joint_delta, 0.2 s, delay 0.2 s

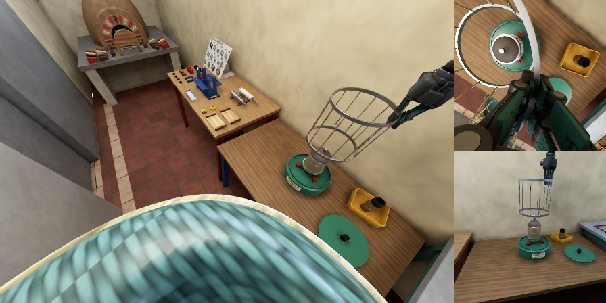R joints 131 25 45 89 -49 -69 40, 814 -126 1260, 0 5 -100, 2 -100 -5, 6. Torso joints 781. Base. Camera 106 47 1621, 46 40 -79, 66 -75 0

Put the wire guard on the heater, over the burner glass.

R455504480524470566511495 T501 B500500500
